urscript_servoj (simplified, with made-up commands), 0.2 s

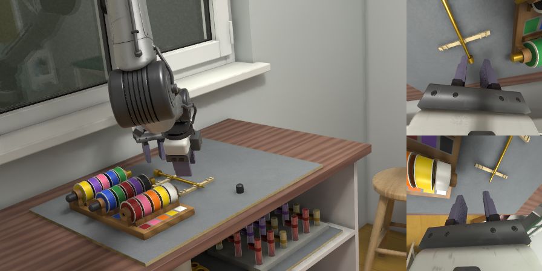R joints 11 23 -102 101 4 -56 -81, 49 11 113, -3 34 -94, -2 94 34, 34. L joints -46 25 -42 100 -20 -52 -1, -79 161 82, 0 0 -100, -86 -51 0, 28. Torso joints 697. Camera 453 -1286 628, -25 92 -31, 97 23 -10
right: servoj([0.1951, 0.4012, -1.7834, 1.7587, 0.0757, -0.9832, -1.4090])
right: rq_move(162)
left: servoj([-0.8052, 0.4308, -0.7405, 1.7424, -0.3503, -0.9152, -0.0183])
left: rq_move(180)
set_torso([0.697])

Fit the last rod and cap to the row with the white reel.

right: servoj([0.2684, 0.3138, -1.7346, 1.6714, 0.3337, -1.0588, -1.4385])
left: servoj([-0.8479, 0.4160, -0.6769, 1.7343, -0.3478, -0.8712, 0.0805])
left: rq_move(174)
